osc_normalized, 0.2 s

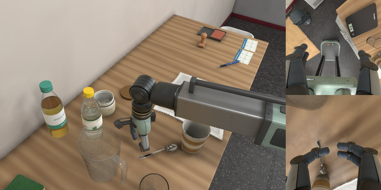R 474 -583 28, 0 0 -100, -3 -100 0, 17, tips 0 -18 129, 12 16 130, -12 16 130. L 541 -53 325, 0 0 -100, 0 -100 0, 126, tips 0 75 145, 12 -74 147, -12 -74 147. Camera 669 -140 712, -29 -66 -69, -93 36 5

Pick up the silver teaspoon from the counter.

[-0.048, 0.133, -0.012, 0.000, 0.000, 0.000, 0.73, 0.000, 0.000, 0.000, 0.000, 0.000, 0.000, 0.000, 0.000, 0.000, 0.000, 0.000, 0.000, 0.000, 0.000, 0.000, -1.00, 0.000, 0.000, 0.000, 0.000, 0.000, 0.000, 0.000, 0.000, 0.000]
